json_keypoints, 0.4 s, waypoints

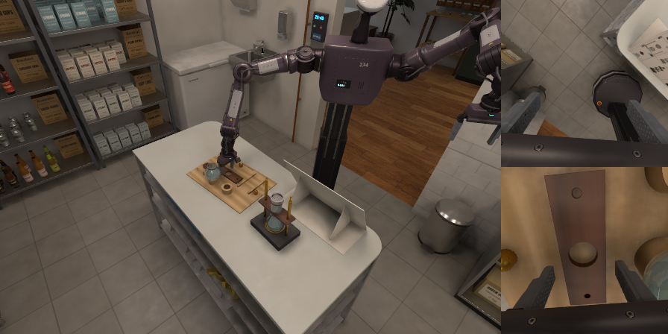R 285 -585 38, -7 -12 -99, 87 -49 0, 76. L 482 393 535, 0 0 -100, 0 -100 0, 110. Base. Camera 1441 -170 1087, -74 -18 -65, -23 97 0
{"right": {"points": [293.8, -570.3, 156.3, 243.8, -561.5, 37.5, 327.2, -608.8, 37.5]}, "left": {"points": [482.3, 392.7, 654.9, 482.0, 327.8, 534.8, 482.1, 457.8, 535.0]}, "base": [0.0, 0.0, 0.000]}

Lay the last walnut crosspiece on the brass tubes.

{"right": {"points": [294.5, -570.2, 142.7, 244.4, -561.3, 23.9, 327.8, -608.5, 23.9]}, "left": {"points": [482.3, 392.7, 654.9, 482.1, 327.8, 534.8, 482.2, 457.8, 534.9]}, "base": [0.0, -0.1, 0.000]}
